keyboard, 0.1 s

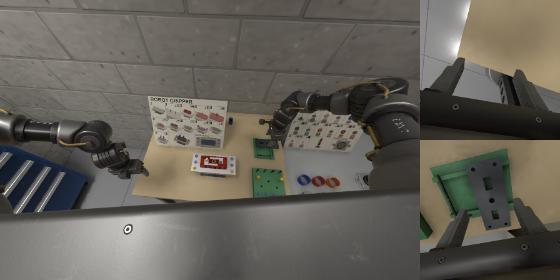R 348 718 431, 0 100 0, 8 0 100, 69. L -334 644 198, 0 100 0, 100 0 6, 76. Base. Camera 794, 0 86 51, 100 0 0

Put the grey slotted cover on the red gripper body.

R> d1
